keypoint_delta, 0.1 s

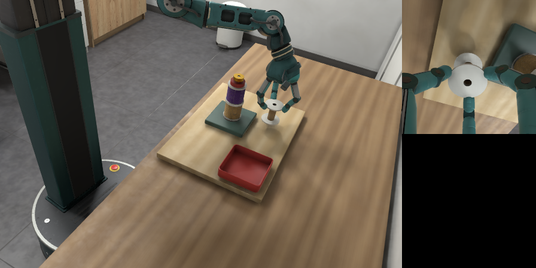R 278 606 868, 0 100 0, -80 0 60, 51, tips 0 -37 152, 28 16 152, -28 16 152. Base. Camera 1520, 6 65 76, 100 -9 0

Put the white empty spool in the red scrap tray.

R483479463487501507512501491t500509498i486492495m513493496 B500500500
